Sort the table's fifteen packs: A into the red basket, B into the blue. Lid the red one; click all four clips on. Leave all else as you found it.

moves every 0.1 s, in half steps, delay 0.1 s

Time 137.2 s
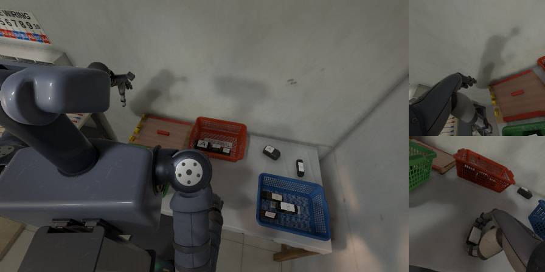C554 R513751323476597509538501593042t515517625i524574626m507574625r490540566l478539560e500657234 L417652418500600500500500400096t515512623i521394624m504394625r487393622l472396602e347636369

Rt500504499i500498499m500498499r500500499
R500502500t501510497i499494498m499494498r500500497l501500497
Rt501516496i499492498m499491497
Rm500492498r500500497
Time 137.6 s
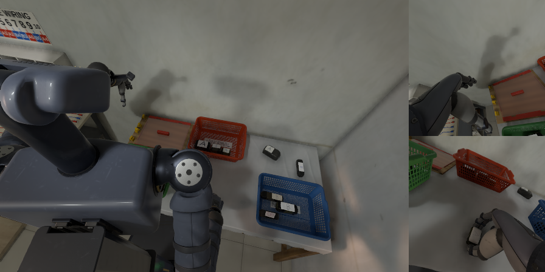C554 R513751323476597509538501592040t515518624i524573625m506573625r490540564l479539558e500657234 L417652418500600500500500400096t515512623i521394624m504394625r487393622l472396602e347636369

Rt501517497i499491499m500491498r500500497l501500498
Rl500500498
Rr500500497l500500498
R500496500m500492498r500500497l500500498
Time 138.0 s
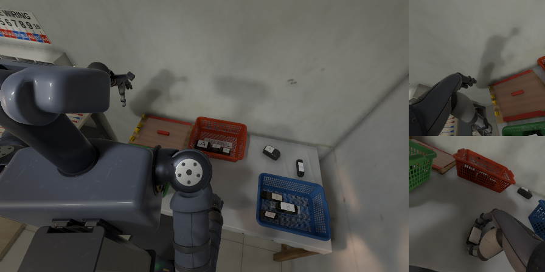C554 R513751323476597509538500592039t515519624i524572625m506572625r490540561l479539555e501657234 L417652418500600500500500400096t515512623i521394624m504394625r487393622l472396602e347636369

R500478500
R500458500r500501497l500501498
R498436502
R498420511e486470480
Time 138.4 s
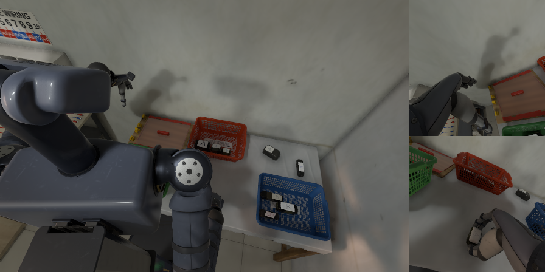C554 R513745323476597509538501593039t515519624i524572626m506572625r490541558l479540553e499655232 L417652418500600500500500400096t515512623i521394624m504394625r487393622l472396602e347636369

R496414533500498500500r499501499l500501499e494486491
R497416556e507510507
R495432578500496500500e516542527
R494450595500496500500r500501499l500501499e533568551
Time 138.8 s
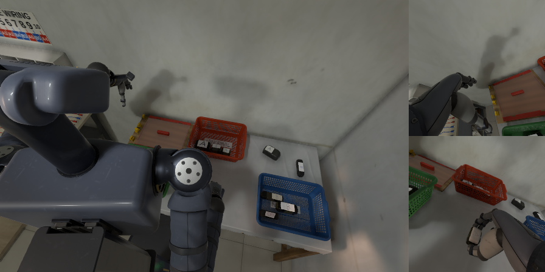C554 R512727331476597509537500593039t515519624i524572626m506572625r490542557l478541552e498653231 L417652418500600500501500400096t515512623i521394624m504394625r487393622l472396602e347636369

R493468607500494500500e561580569
R492482612500494502500e584578583
R494492611500496502500e597568597
R493498609500496500500e582562606
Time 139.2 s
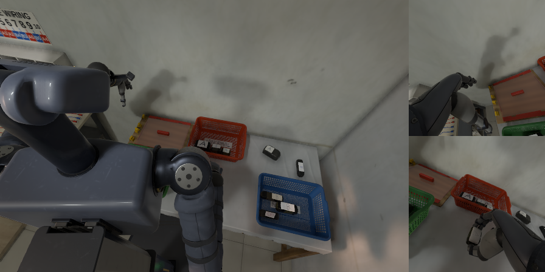C554 R510721354475597508533501594039t515519624i524572626m506572625r490542556l478542551e509668245 L417652418500600500500500400096t515512623i521394624m504394625r487393622l472396602e347636369

R494498611500496498500e547560613
R492498612500494500500
R490498612500494500500
R489500610500494500500
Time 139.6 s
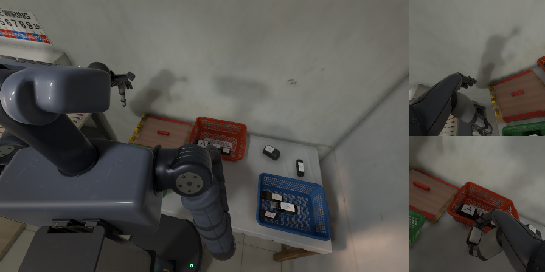C554 R509721378475597506530501595039t515519624i524572626m506572625r490542556l478542551e522681269 L417652418500600500500500400096t515512623i521394624m504394625r487393622l472396602e347636369

R491498610502496500500
R493500609502496500500
R491502610500496500500
R491506610500496500500
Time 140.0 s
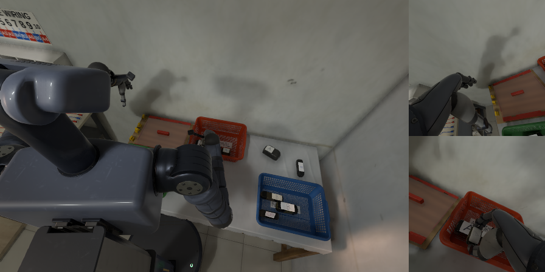C554 R507721402475597506526501596039t515519624i524572626m506572625r490542556l478542551e522687294 L417652418500600500501500400096t515512623i521394624m504394625r487393622l472396602e347636369

R491514610502496500500
R492528606502496500500
R494546595502496500500
R496562580502496500500
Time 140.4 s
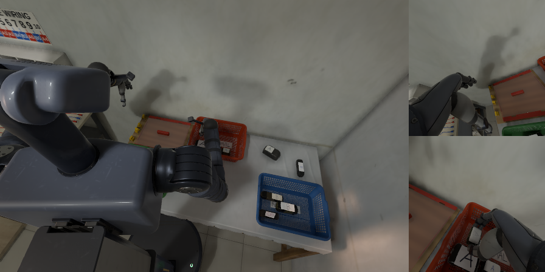C554 R505726426475597505523501597039t515519624i524572626m506572625r490542556l478542551e520687317 L417652418500600500501500400096t515512623i521394624m504394625r487393622l472396602e347636369

R494574554
R496578531502498500500
R498572511
R500558502
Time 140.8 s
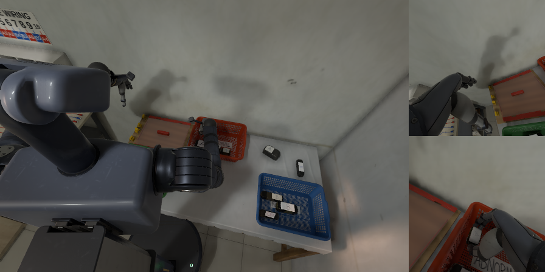C554 R505741437475597504521501598039t515519624i524572626m506572625r490542556l478542551e516684330 L417652418500600500500500400096t515512623i521394624m504394625r487393622l472396602e347636369

R499546496
R500530498
R500516498
hold
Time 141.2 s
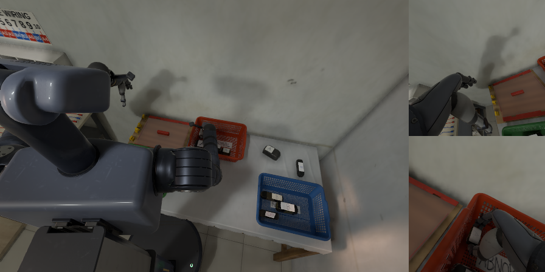C554 R505750436475597505521501598039t515519624i524572626m506572625r490542556l478542551e514683333 L417652418500600500500500400096t515512623i521394624m504394625r487393622l472396602e347636369

hold
hold
R500500500t502513498i499493498m500494498
R500502500t501504500i500498500m500498500
Rt500499500i500501500m500501500
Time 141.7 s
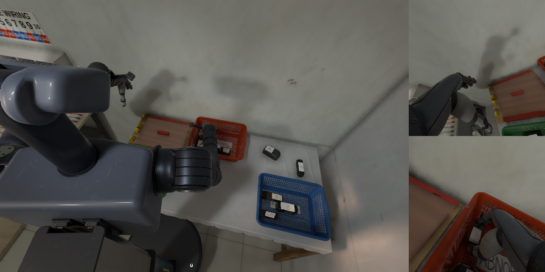C554 R505750436475597505521501598039t515518624i524572625m506572625r490542556l478542551e514683333 L417652418500600500500500400096t515512623i521394624m504394625r487393622l472396602e347636369

Rt500498500i500502500m500502500
Rt500497500i500504500m500504500
R500498500t500496500i500504500m500504500
R500478500t500489500i500513500m500512500r500500503l501498502
R500454500t500486500i500516500m500516500r500499504l500499503
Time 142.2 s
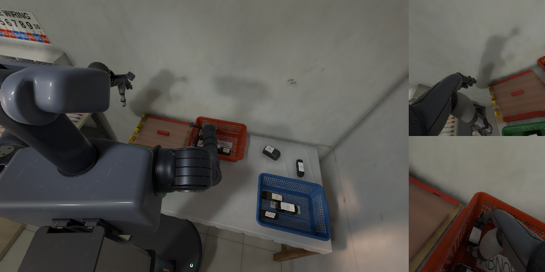C554 R505750436475597505521501598047t515514624i524576626m506576625r490542556l478542551e514683333 L417652418500600500500500400096t515512623i521394624m504394625r487393622l472396602e347636369

R500434498t500489500r500498507l500499504
R495420495498502500500t500495500r500500504l500499503
R483410485r500500504l501498504
R466408472500504500500r500500502
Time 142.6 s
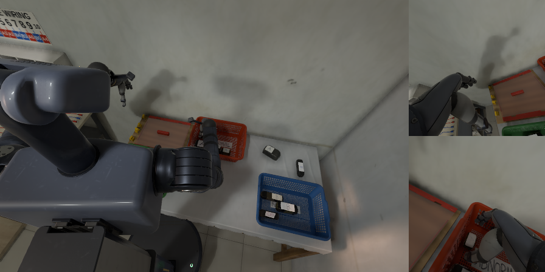C554 R504737436475597505522501598076t515501624i524592626m506592625r490541562l478540555e516684330 L417652418500600500500500400096t515512623i521394624m504394625r487393622l472396602e347636369

R444424456500506500500r500500502l501499503
R428442445500506500500r500500502e492514461
R416462435498504500500e504510460
R413478432498504500500r500499501l500500501e498510460
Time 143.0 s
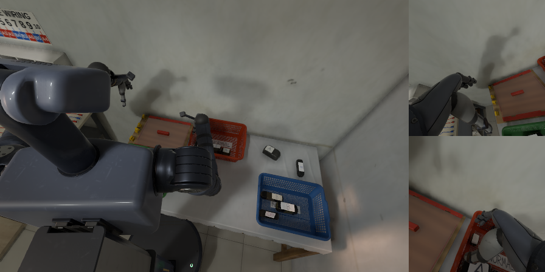C554 R493720428475597506526500597076t515501624i524592626m506592625r490541565l479539559e514687322 L417652418500600500500500400096t515512623i521394624m504394625r487393622l472396602e347636369

R411490430498506502500e490510461
R411496430500506502500e491510465
R411500430500506500500e495506473
R411500430500506500500e492504481
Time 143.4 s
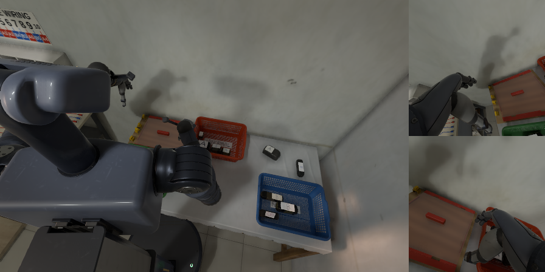C554 R475717413475597507530500595076t515501624i524592626m506592625r490540566l479539559e513689314 L417652418500600500500500400096t515512623i521394624m504394625r487393622l472396602e347636369

R413500430498506500500e496502493
R413502430498506500500e501500506
R413502432500506500500e491500508
R411500432500506500500e477502509
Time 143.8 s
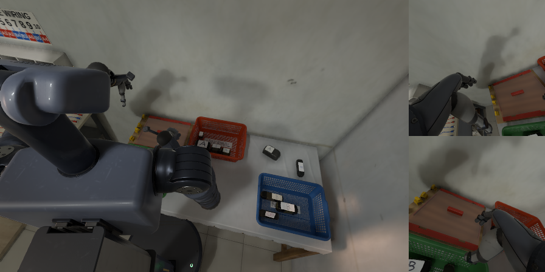C554 R456717398476597509535500594076t515501624i524592626m506592625r490540566l479539559e512690312 L417652418500600500500500400096t515512623i521394624m504394625r487393622l472396602e347636369

R411502430498506500500e458506496
R413506432498506500500e441508481
R413514432498506500500e435508468
R418524435500506500500e438506467
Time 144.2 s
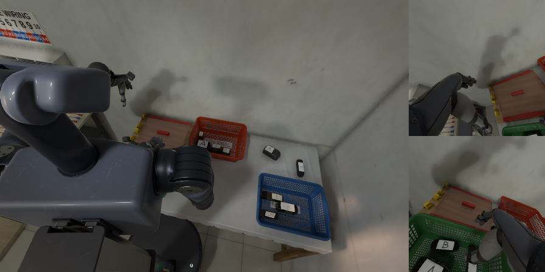C554 R437718383477597510539500592076t515501624i524592626m506592625r490540566l479539559e504691310 L417652418500600500500500400096t515512623i521394624m504394625r487393622l472396602e347636369

R429540443500504500500
R444550454500504500500
R461556469
R478556482
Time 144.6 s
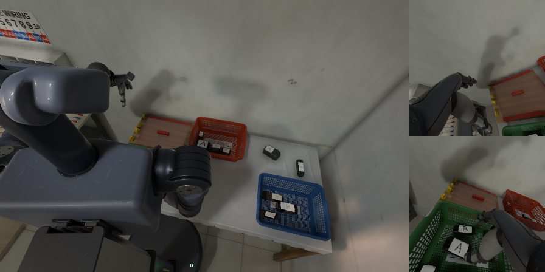C554 R421726371477597511543500590076t515501624i524592626m506592625r490540566l479539559e492692304 L417652418500600500500500400096t515512623i521394624m504394625r487393622l472396602e347636369

R490548492
R495534497
R500518498
hold
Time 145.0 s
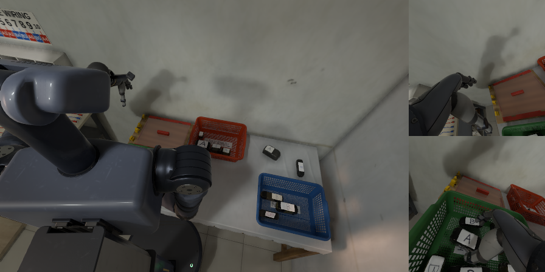C554 R418736368477597511543500590076t515501624i524592626m506592625r490540566l479539559e490692302 L417652418500600500500500400096t515512623i521394624m504394625r487393622l472396602e347636369

hold
hold
hold
R498518500t500501500m500499500e502500508
R496536501t500506500i500498500m500497500r500500499l500501499e502500510
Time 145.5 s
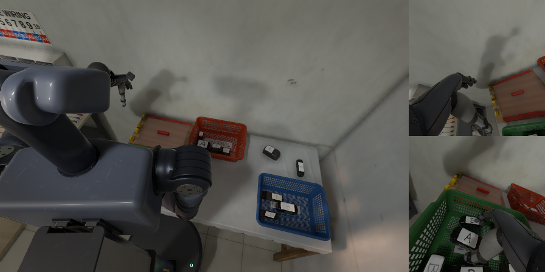C554 R418737368477597511543500590076t515501624i524592626m506592625r490540566l479539559e490692302 L417652418500600500500500400096t515512623i521394624m504394625r487393622l472396602e347636369

R498544500t500503500r500500501l500501500e504500518
R498542500t500504500r500501500e507498525
R498536500t500510500i500494500m500494500r500500498l501500499e504498520
R498524500t500502500i500499500m500499500r500499500l501500500e500500508
